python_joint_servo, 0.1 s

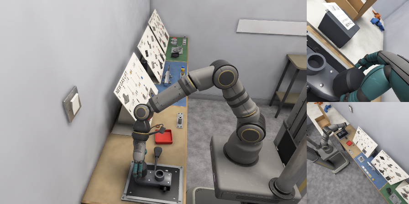R joints 14 28 26 98 32 51 -96, 478 166 99, 1 1 -100, 9 100 1, 60, tips 13 3 104, 20 75 105, 5 75 105. Torso joints 450. Base. Camera 371 668 807, 9 -79 -61, -99 -12 1
arm.servo_j([0.236, 0.497, 0.457, 1.706, 0.562, 0.882, -1.673])
arm.gripper.move(0.060)
arm.move_thumb(0.013, 0.003, 0.104)
arm.move_index(0.020, 0.075, 0.105)
arm.move_middle(0.005, 0.075, 0.105)
torso.move(0.450)
base.move(0.000, 0.000, 0.000)

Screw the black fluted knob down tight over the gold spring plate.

arm.servo_j([0.174, 0.740, 0.494, 1.347, 0.319, 1.318, -1.964])
